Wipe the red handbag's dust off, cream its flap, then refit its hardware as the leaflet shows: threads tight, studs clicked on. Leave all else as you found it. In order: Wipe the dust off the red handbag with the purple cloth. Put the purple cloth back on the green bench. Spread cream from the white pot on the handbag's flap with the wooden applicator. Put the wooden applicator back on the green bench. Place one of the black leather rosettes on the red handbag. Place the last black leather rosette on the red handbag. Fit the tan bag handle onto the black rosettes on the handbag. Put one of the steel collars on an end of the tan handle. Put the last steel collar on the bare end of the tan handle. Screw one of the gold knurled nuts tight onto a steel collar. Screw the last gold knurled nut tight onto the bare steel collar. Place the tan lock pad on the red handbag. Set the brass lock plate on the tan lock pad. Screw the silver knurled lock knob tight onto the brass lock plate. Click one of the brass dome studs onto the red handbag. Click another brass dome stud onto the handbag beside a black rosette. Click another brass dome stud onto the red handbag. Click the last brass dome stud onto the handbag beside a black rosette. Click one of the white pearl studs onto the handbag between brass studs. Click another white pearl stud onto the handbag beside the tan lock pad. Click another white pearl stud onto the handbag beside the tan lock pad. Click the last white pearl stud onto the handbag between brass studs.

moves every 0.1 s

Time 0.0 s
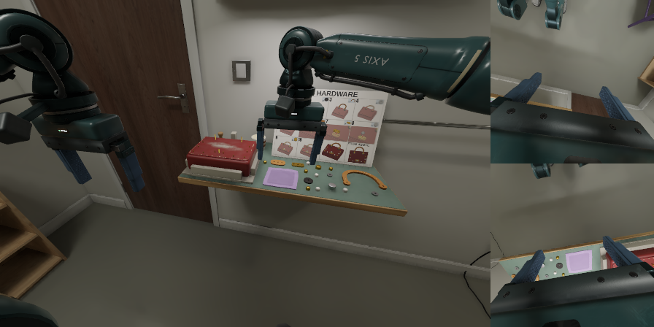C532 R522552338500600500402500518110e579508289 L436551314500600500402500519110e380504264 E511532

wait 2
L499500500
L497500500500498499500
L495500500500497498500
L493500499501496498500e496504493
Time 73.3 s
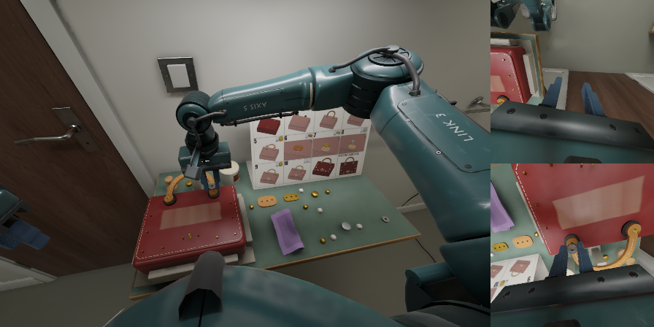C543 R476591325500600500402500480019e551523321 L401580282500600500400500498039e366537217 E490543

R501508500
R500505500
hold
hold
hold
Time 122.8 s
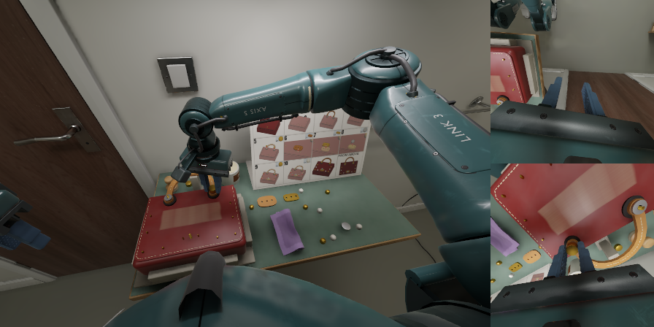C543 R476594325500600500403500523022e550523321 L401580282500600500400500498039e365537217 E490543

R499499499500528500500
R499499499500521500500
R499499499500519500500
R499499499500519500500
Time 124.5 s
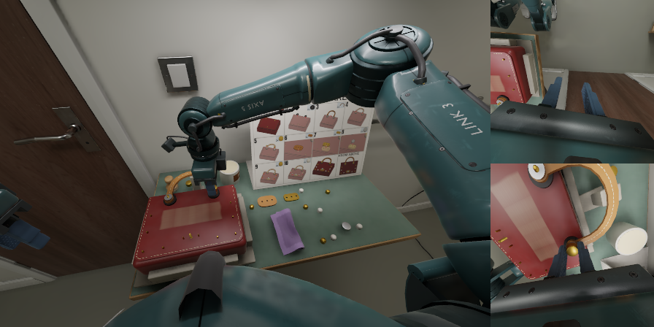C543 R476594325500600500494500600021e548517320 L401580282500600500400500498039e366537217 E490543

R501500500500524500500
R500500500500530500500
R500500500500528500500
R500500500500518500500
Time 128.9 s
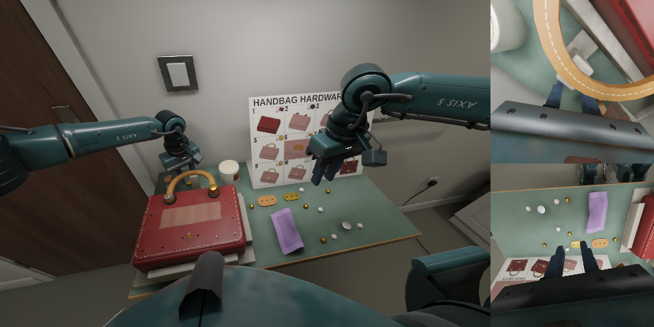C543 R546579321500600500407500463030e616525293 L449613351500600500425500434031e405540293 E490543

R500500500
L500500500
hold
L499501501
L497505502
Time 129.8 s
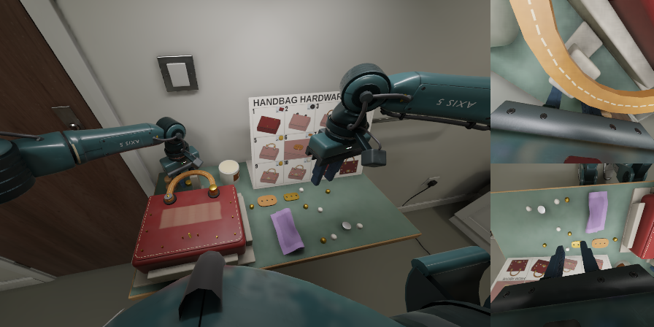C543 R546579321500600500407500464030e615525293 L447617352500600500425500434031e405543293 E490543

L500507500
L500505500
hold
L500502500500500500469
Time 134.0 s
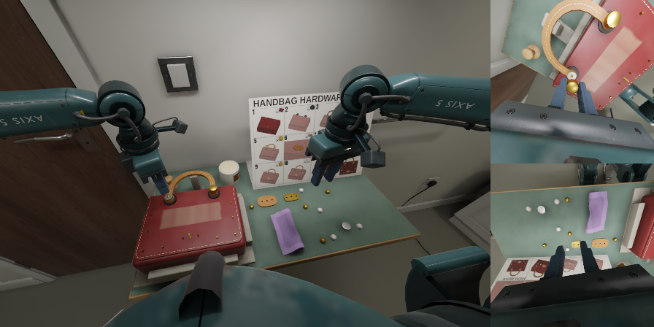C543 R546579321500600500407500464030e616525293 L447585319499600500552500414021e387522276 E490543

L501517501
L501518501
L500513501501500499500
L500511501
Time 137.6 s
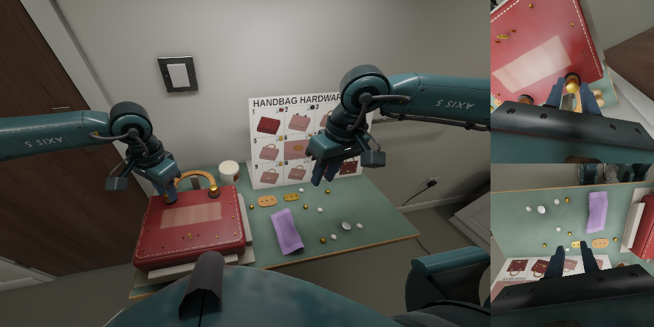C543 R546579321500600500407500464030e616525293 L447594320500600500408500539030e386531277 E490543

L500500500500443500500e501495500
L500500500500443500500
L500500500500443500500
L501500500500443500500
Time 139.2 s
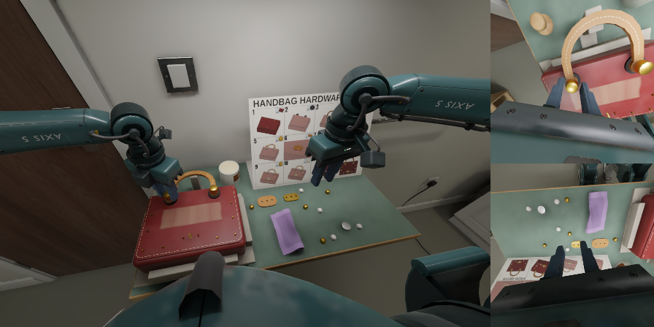C543 R546579321500600500407500464030e616525293 L448594320500600500598500478030e387526277 E490543

L500500500500443500500e502494500
L500500500500443500500
L500499500500443500500
L500500500500443500500
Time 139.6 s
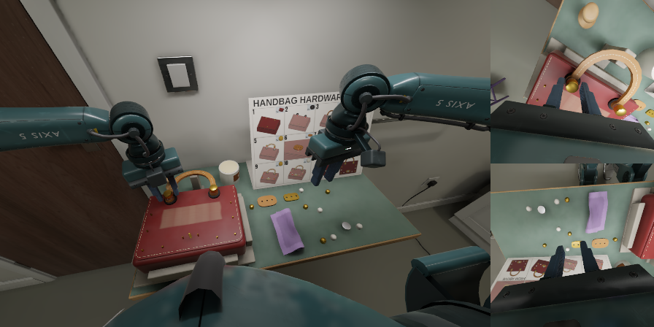C543 R546579321500600500407500464030e615525293 L447593320500600500587500548030e388523277 E490543

L500500500500443500500e502494500
L500500500500443500500
L500500500500443500500
L500500500500443500500
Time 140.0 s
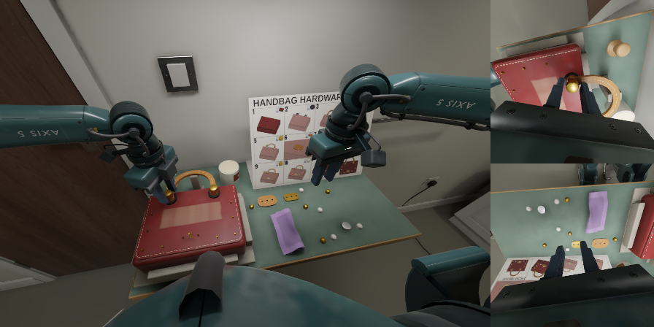C543 R546579321500600500407500464030e616525293 L447593320500600500513500599030e388521277 E490543

L500500500500447500500e502494500
L500500500500466500500
L500500500500487500500
hold
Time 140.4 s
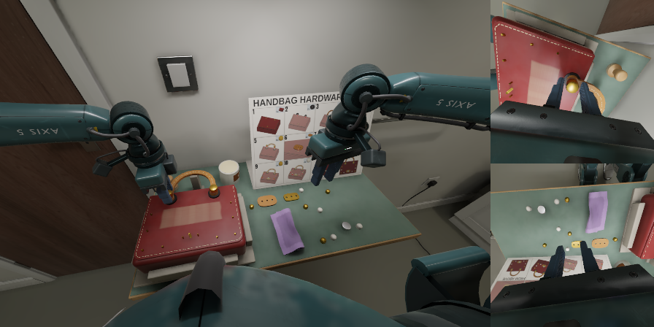C543 R546579321500600500407500464030e616525293 L447593320500600500472500596030e389520277 E490543

hold
L500500500500523500470
L500500500500546500500
L500500500500557500500
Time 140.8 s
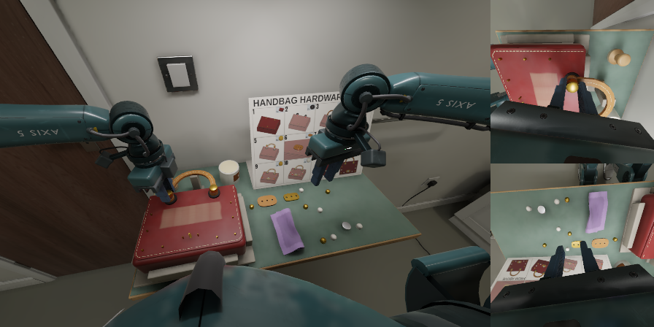C543 R546579321500600500407500464030e616525293 L448593320500600500514500599022e389521277 E490543

L500500500500557500500e499503500
L500500500500558500500
L500500500500557500500
L500500500500557500500
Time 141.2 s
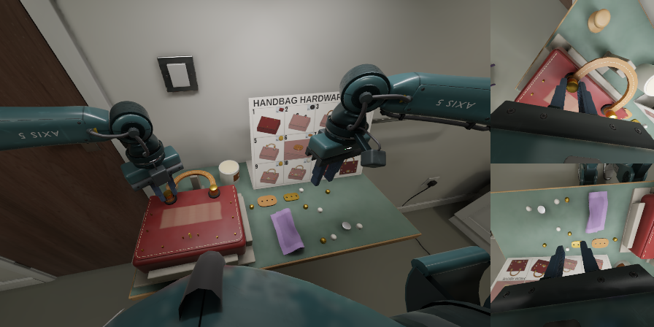C543 R546579321500600500407500464030e616525293 L448593320500600500582500557021e388523277 E490543

L500500500500557500500
L500500500500557500500e499502500
L500500500500555500500
L500500500500542501500
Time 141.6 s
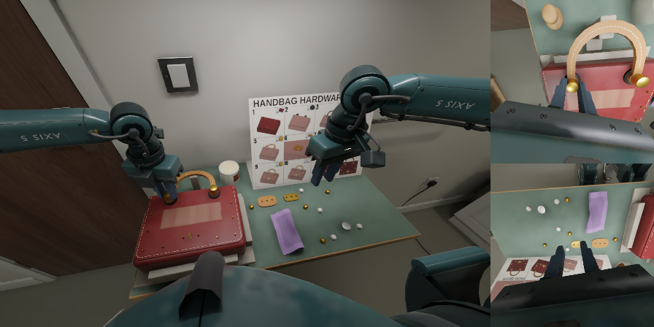C543 R546579321500600500407500464030e616525293 L447594320500600500599500489021e387525277 E490543

L500500500500528500500
L500500500500521500500
L500500500500519500500
L500500500500519500500
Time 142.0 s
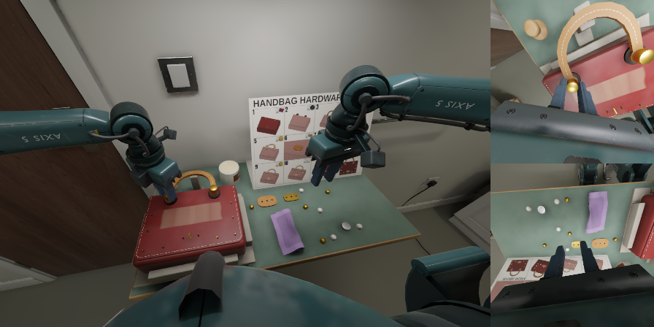C543 R546579321500600500407500464030e616525293 L447594320500600500587500452021e387526277 E490543

L500500500500521500500
L500500500500534500500
L500500500500548500500e500500500
L500500500500556500500
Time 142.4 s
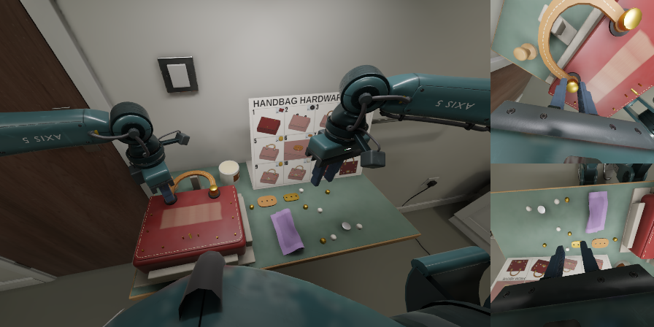C543 R546579321500600500407500464030e616525293 L447594320500600500557500418021e387527277 E490543

L500500500500557500500
L500500500500557500500
L500500500500555500500
L500500500500542500500e500500500
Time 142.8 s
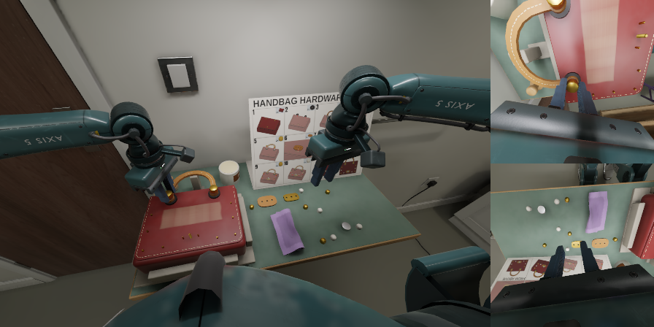C543 R546579321500600500407500464030e616525293 L447594320500600500472500404021e387529277 E490543

L500500500500528500500
L500500500500521500500
L500500500500519500500
L500500500500519500500
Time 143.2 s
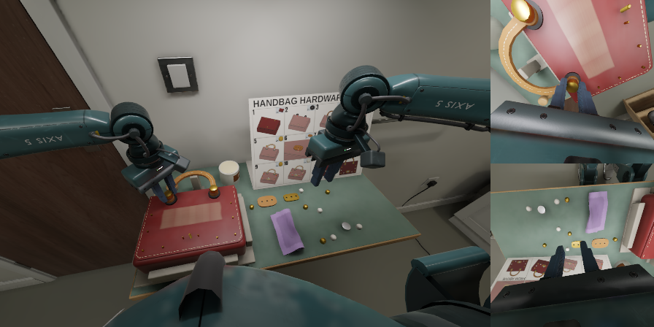C543 R546579321500600500407500464030e616525293 L447594320500600500446500416021e387529278 E490543

L500500500500521500500
L500500500500534500500
L500500500500548500500
L500500500500556500500e500501500
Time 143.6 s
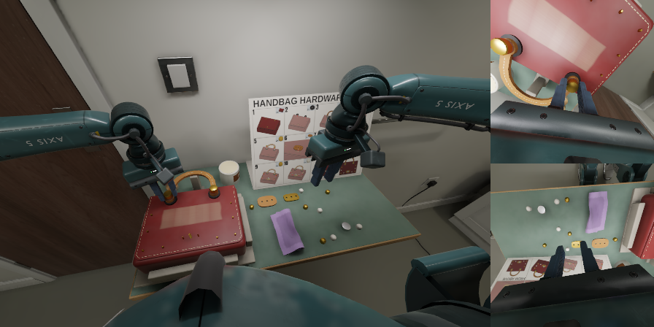C543 R546579321500600500407500464030e616525293 L447594320500600500413500450021e387530278 E490543

L500500500500557500500
L500500500500557500500
L500500500500557500500
L500499500500558500500e500500500
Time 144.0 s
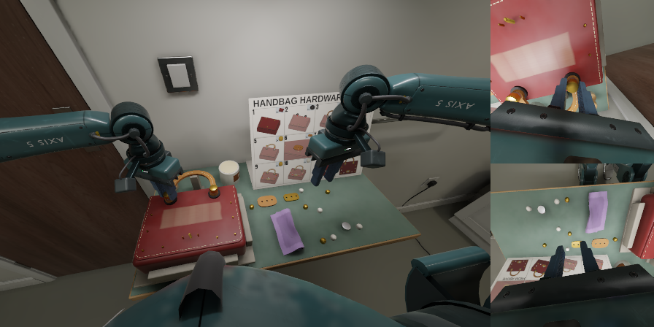C543 R546579321500600500407500464030e615525293 L447594320500600500408500540021e387531278 E490543

L500499500500554500500
L500499500500534500500
L500499500500513500500
hold
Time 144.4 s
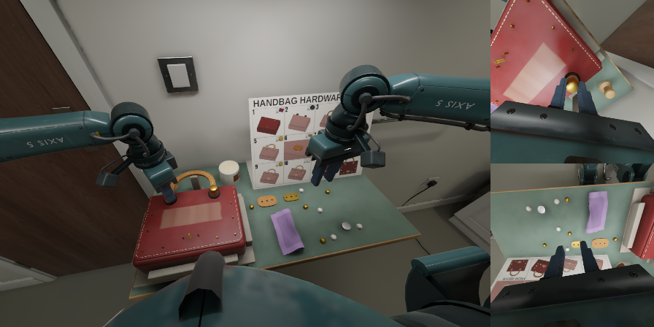C543 R546579321500600500407500464030e616525293 L447594320500600500432500573021e386531278 E490543

hold
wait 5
L500498500500477500510
L500498500500454500509
L500499500500444500500e501495500
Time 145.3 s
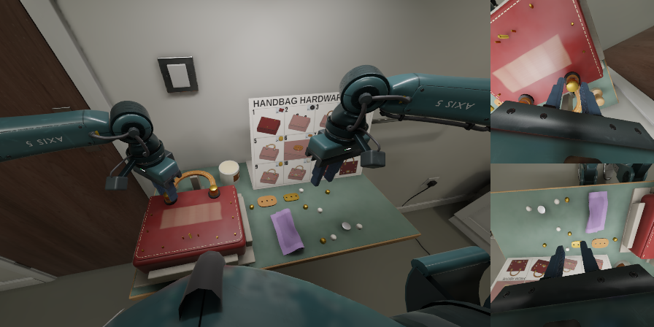C543 R546579321500600500407500464030e616525293 L447593320500600500408500539030e386531278 E490543

L500500500500443500500
L500500500500443500500
L500500499500442500500
L500501499500443500500e499497499
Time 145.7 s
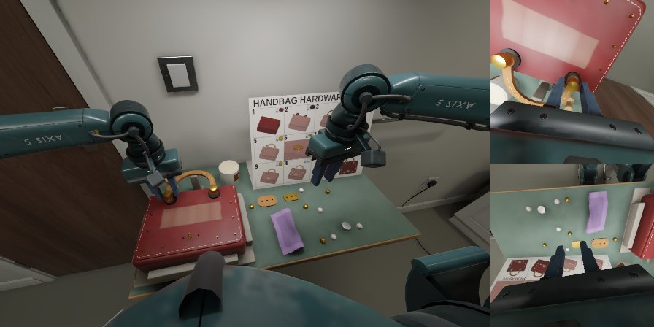C543 R546579321500600500407500464030e616525293 L448593320500600500409500458030e387529278 E490543

L500501500500443500500
L500500500500443499500
L500500500500443499500e500495499
L500500500500442500500
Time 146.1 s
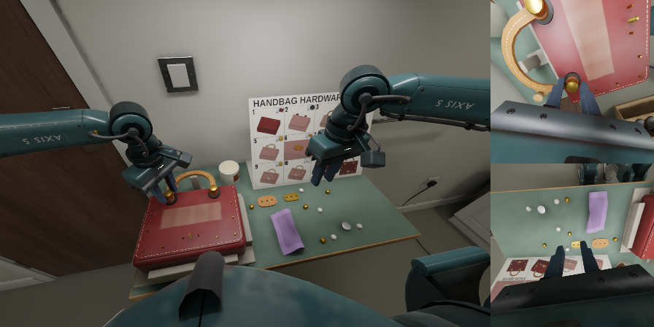C543 R546579321500600500407500464030e616525293 L448594320500600500469500405030e387528277 E490543

L500500500500442500500
L500500500500443500500
L499500500500443500500e501496500
L500500500500442500500
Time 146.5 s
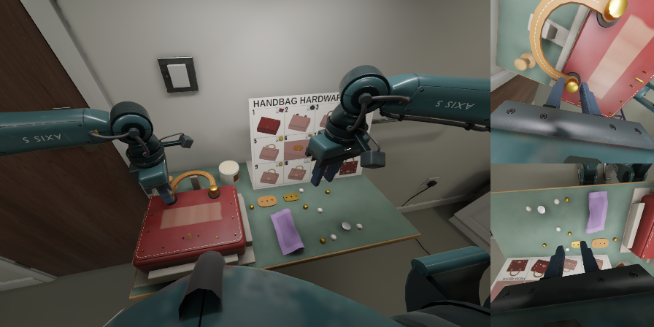C543 R546579321500600500407500464030e616525293 L447594320500600500540500408030e387527277 E490543

L500500500500443500500
L500500500500443500500
L500500500500443500500e502494500
L500500500500443500500
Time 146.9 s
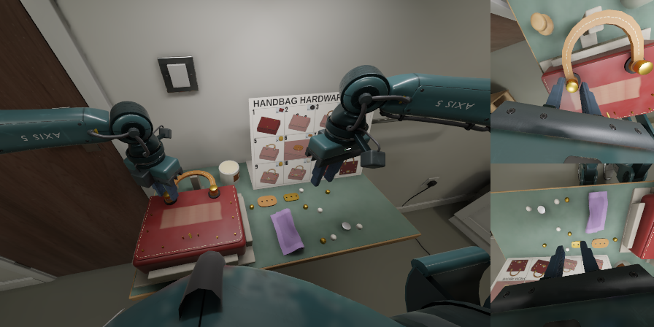C543 R546579321500600500407500464030e616525293 L447593320500600500595500468030e387525277 E490543

L500500500500443500500
L500500500500442500500
L500500500500443500500e502493500
L500500500500443500500
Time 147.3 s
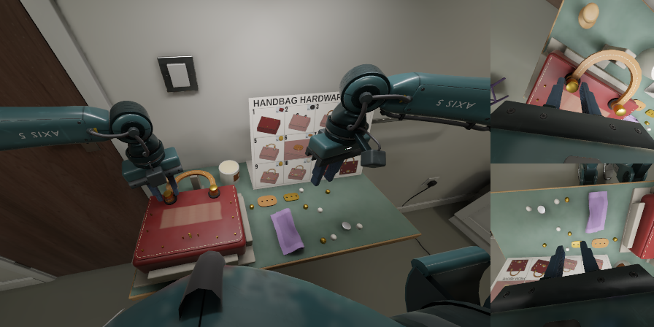C543 R546579321500600500407500464030e616525293 L447593320500600500582500557030e388523277 E490543

L500499500500443500500
L500500500500443500500
L500500500500443500500
L500500500500442500500e502493500
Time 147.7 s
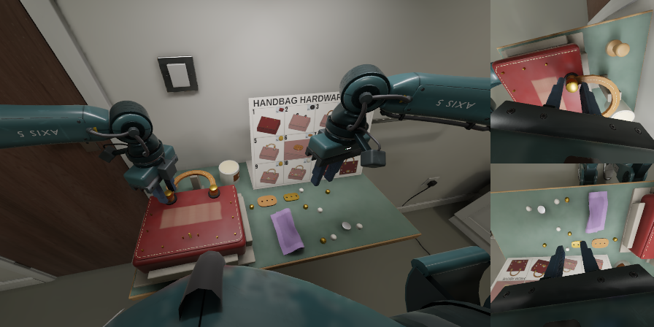C543 R546579321500600500407500464030e616525293 L447593320500600500513500599030e388522277 E490543

L500500500500446500500
L500500500500466500500
L500500500500487500500
L500500500
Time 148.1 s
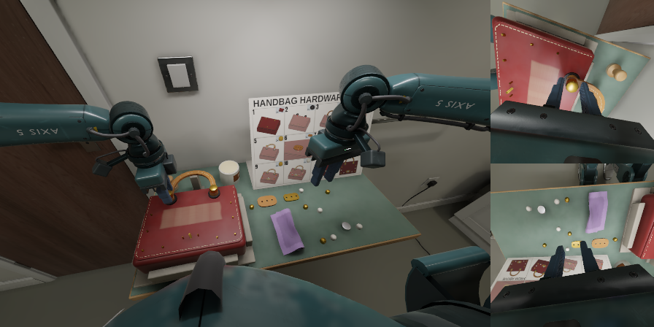C543 R546579321500600500407500464030e615525293 L447593320500600500472500596030e389520277 E490543

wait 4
L500501500
hold
hold
hold
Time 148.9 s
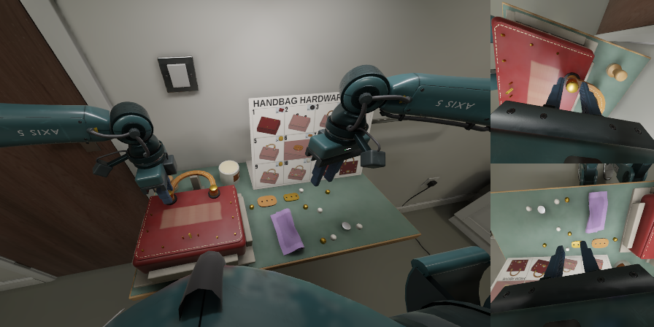C543 R546579321500600500407500464030e616525293 L447594320500600500473500596030e389520277 E490543

L500500500500523500470
L500500500500546500500
L500500500500556500500
L500500500500557500500e499503500
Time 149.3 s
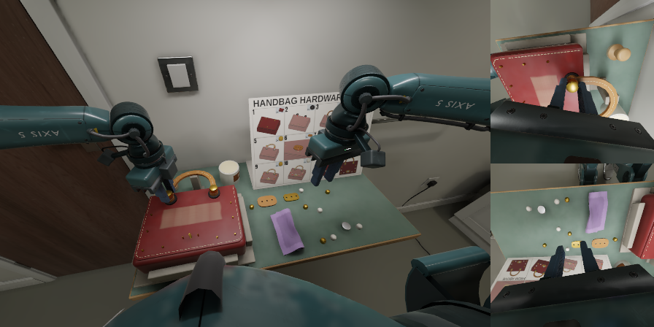C543 R546579321500600500407500464030e616525293 L447594320500600500524500597022e388522277 E490543

L500500500500557500500
L500500500500558500500
L500500500500557500500
L500500500500557500500
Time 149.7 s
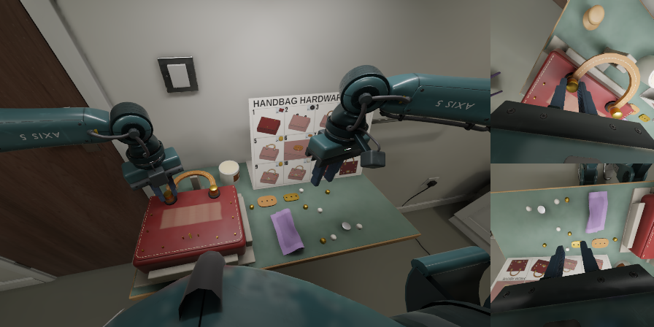C543 R546579321500600500407500464030e616525293 L447594320500600500583500556022e388524277 E490543

L500500500500557500500e501502501
L500500500500557501500
L500500500500558501500
L500500500500557500500
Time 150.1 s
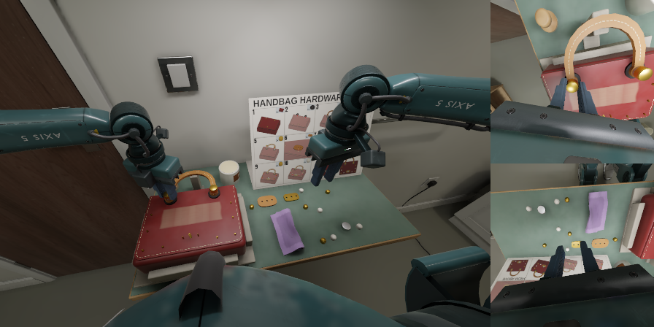C543 R546579321500600500407500464030e616525293 L447594320500600500594500467022e387525277 E490543

L500500500500557500500
L500500500500558500500e500501500
L500500500500557500500
L500500500500557500500
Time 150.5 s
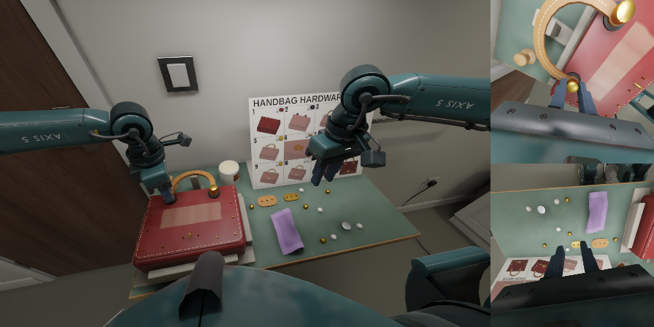C543 R546579321500600500407500464030e616525293 L447594320500600500539500408021e387527277 E490543

L500500500500557500500
L500500500500558500500
L500499500500558500500e500501500
L501499500500557500500
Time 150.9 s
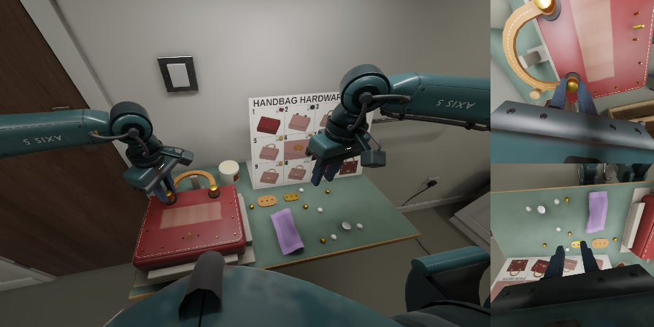C543 R546579321500600500407500464030e616525293 L447594320500600500459500409021e387528277 E490543

L501499500500557500500
L500499500500558500500
L500499500500557500500e500500500
L500499500500557500500
